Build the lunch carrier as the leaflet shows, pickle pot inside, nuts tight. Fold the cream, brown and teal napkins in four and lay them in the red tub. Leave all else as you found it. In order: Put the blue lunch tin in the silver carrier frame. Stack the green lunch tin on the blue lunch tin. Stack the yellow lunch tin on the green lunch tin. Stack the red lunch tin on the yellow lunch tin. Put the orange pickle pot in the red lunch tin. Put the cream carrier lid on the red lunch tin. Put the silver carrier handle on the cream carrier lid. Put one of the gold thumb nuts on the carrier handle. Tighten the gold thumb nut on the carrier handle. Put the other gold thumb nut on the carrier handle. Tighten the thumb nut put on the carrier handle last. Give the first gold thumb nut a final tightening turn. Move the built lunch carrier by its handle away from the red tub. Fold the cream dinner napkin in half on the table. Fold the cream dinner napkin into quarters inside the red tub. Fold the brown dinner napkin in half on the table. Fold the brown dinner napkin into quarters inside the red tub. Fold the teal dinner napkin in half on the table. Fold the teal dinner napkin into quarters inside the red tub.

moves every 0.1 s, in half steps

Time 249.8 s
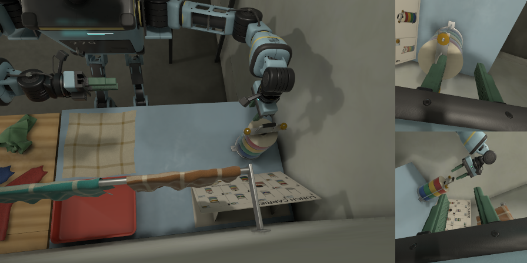C568 R458668350599507508509405471040e328661357 L572697349500600500482500598044e564668422

R487526378532560496500e486526498
R473548380532560504500e490524500
R459570388532558512500e488528500
R446588400534556520500e490528500
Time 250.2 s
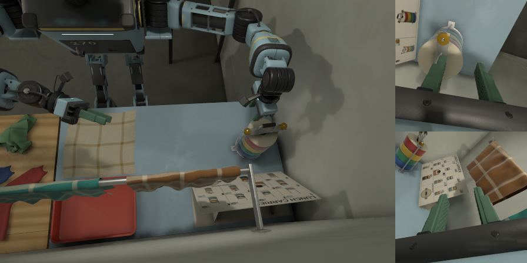C568 R452680325593515467496415448040e325667357 L573697349500600500482500598044e564668422

R438602418534552526500e486524502
R430610438534546532500e490520502
R422618456536542536500e492518502
R420620476538536538500e490522502
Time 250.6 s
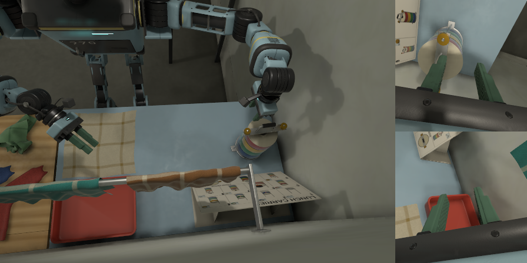C568 R436705312570548447494430429040e322672357 L573697349500600500482500598044e564668422

R418612496538530540500e492520502
R416610514538524540500e490518504
R418600528538518540500e490514504
R422590540538514540500e494516502
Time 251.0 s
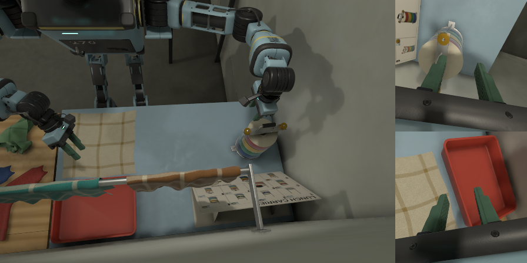C568 R420725315546576453498448414040e320676358 L572697349500600500482500598044e564668422

R426578548536510538500e494516502
R432564552534506534500e496512502
R436554554534504530500e496512502
R444544554532502528500e494512502
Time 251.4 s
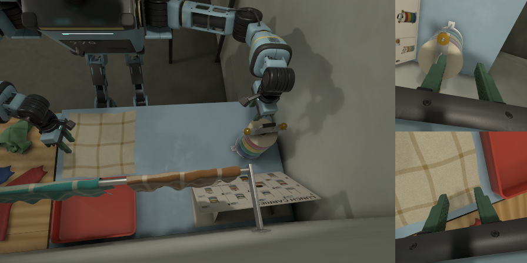C568 R402742327519595477504476403040e318679359 L573697349500600500482500598044e564668422

R450534550528500524500e496510502
R458524544524498520500e496506502
R464518538522498516500e498506502
R472512532518498514500e496506502
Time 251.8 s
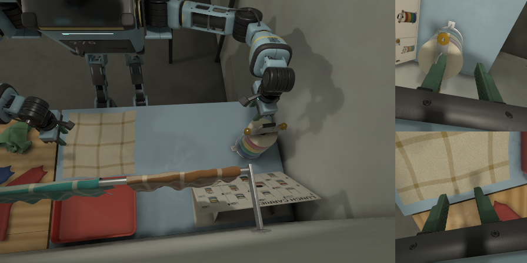C568 R393746337505600494508494400040e317681359 L573697349500600500482500598044e564668422

R480508524514498510500
R486508518510498508500
R492502508
hold
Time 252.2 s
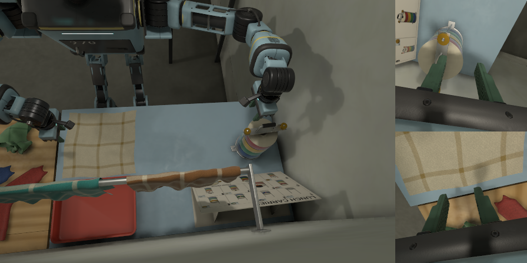C568 R391748340500600500509500400040e317682359 L573697349500600500482500598044e564668422

R500500500
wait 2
L484502502
L466504504
L446506506
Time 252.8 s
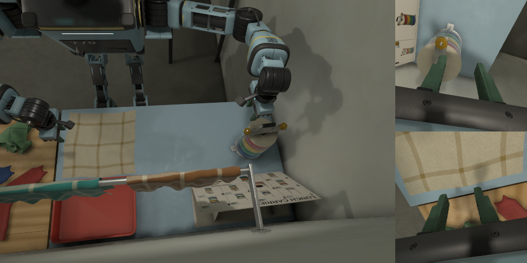C568 R391748340500600500509500400040e317682359 L569698349500600500482500598044e564668422

L432506506
L420508506
L414512506e500498504
L414520504e498494496
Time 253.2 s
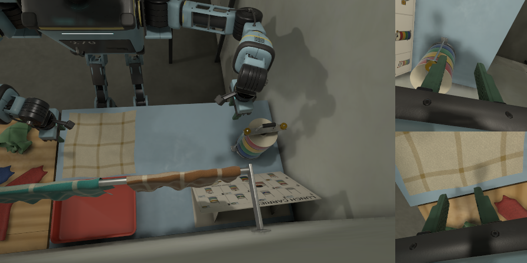C568 R391748340500600500509500400040e317682359 L552700350500600500482500598044e564669423

L416526502500502500500
L420536500
L424542498
L426546498500502502500
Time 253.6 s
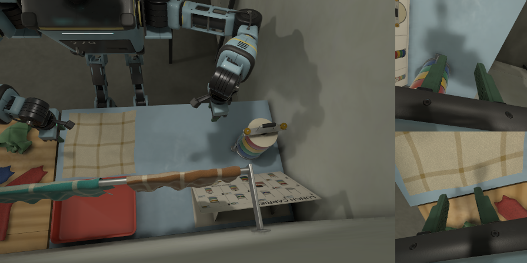C568 R391748340500600500509500400040e317682359 L534707350501600500483500599044e564669420

L424548496
L424550496500502500500
L426550496500504500500e484498462
L426550496e484498462
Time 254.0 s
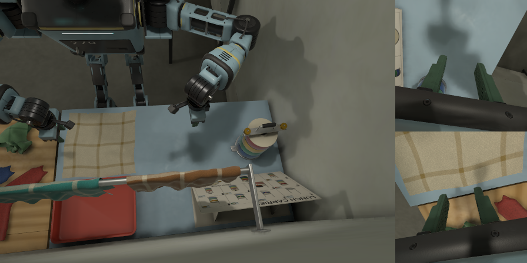C568 R391748340500600500509500400040e317682359 L518718349501600500485500599044e561670413

L426548496e482502458
L426550496500502502500e478506454
R500504500 L426548494e474504450
R500512500 L424550496500502500500
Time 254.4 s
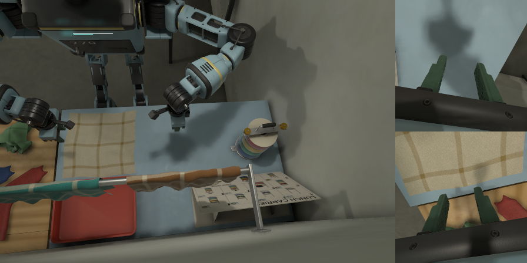C568 R391748340500600500509500400040e317682359 L501729348500600500486500599044e556671403

R500516500 L424548496500504500500
R498524500 L426548496
R498530498500500500503 L426550496
R500532498 L424550496500502500500
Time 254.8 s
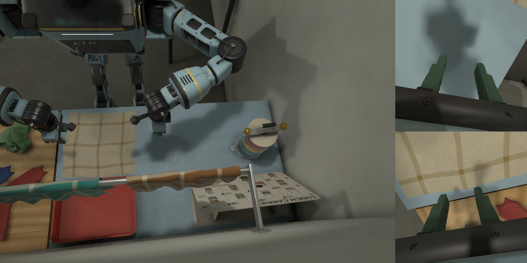C568 R391753340500600500509500400043e317685359 L485740347500600500488500599044e548674390

R500532500 L424548496e450516446
R498534500 L426548496498502502500e450516452
R498534500 L426550496498504502500
R500534500 L428552496
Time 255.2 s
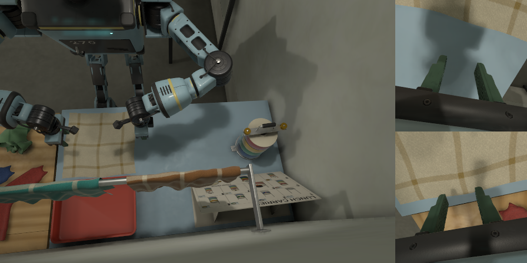C568 R390760340500600500509500400043e318688359 L468751346500600500490500600044e537679379

R500532500500500500503 L432548496500502500500
R498530500 L438548496
R500530500 L446548498
R500526500 L458546498e458524478
